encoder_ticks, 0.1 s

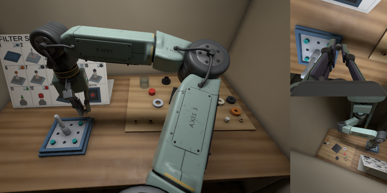R joints 33 111 -74 114 -64 95 -108, 587 199 87, 0 -1 -100, 23 -97 1, 13. Torso joints 590. Base. Head -3 43. Camera 239 -4 464, 72 -4 -69, -5 -100 0
2422,3313,1202,3342,1318,3133,816,13,590,0,0,2048,2016,2543

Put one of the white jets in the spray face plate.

2338,3317,1179,3327,1312,3112,850,10,590,0,0,2048,2016,2542
